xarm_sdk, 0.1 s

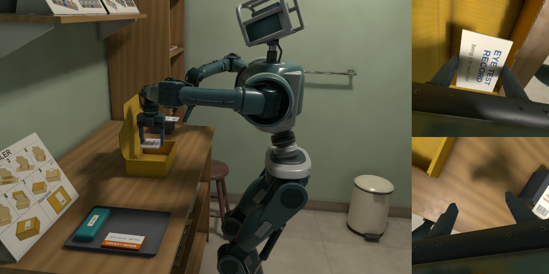R 430 -247 168, 36 -1 -93, 66 -70 26, 86. L 496 18 121, -1 0 -100, -100 -4 1, 74. Base. Camera 111 1383 649, 11 -94 -34, -99 -12 2
right.set_servo_cartesian([429.6, -247.0, 167.6, 164.2, -14.2, 47.5])
right.set_gripper_position(662)
left.set_servo_cartesian([495.9, 17.6, 121.2, 179.3, 0.2, -88.0])
left.set_gripper_position(570)
base.move(0.0, 0.0, 0.0)

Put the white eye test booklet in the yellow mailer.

right.set_servo_cartesian([429.7, -246.4, 167.8, 164.2, -14.3, 47.5])
left.set_servo_cartesian([497.5, 4.9, 82.4, 179.5, -0.1, -88.0])
left.set_gripper_position(524)
base.move(0.0, 0.1, 0.0)
